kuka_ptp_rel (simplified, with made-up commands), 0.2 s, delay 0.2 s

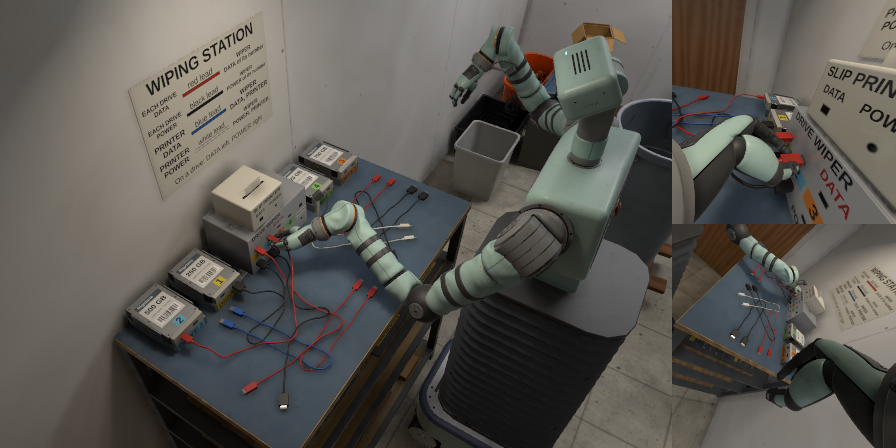R joints 33 51 15 116 134 -134 20, 417 -313 232, 16 -7 -98, 42 91 0, 8, tips 13 25 105, 13 54 105, 5 36 62. L joints 32 14 -6 89 -10 -89 155, 629 327 91, 88 4 -48, 6 -100 3, 3, tips 13 -29 104, 13 -52 105, 5 -38 53. Torso joints 289. Base. Camera -30 1049 1132, 38 -59 -71, -84 -54 0

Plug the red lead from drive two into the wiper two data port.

R: GRIP(7.9)
L: PTP_REL {A1 0.05, A2 -0.03, A3 0.00, A4 -0.02, A5 -0.01, A6 -0.04, A7 0.00}
L: GRIP(0.0)
